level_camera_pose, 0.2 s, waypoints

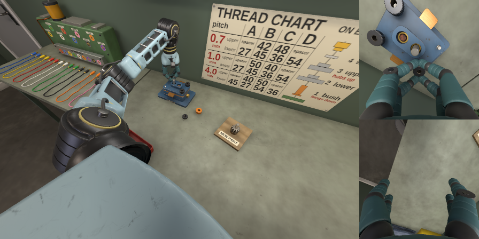R 407 245 -36, -1 100 -1, -4 1 100, 112, tips 19 -66 131, 19 66 131, -19 66 131, -19 -66 131. L -44 427 611, 0 100 0, -98 0 -19, 0, tips 19 5 131, 19 -6 131, -19 -6 130, -19 6 130. Base. Head 47 52. Camera 514, 0 79 61, 100 0 0
R602561241499600499496501600112t500500500i500500500m500500500r500500500 L489607403500600500402500481000t500500500i500500500m500500500r500500500 B500500500 E500500

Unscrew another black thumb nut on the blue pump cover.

L489607403500600500416500445008t500508500i500493500m500493501r500507500
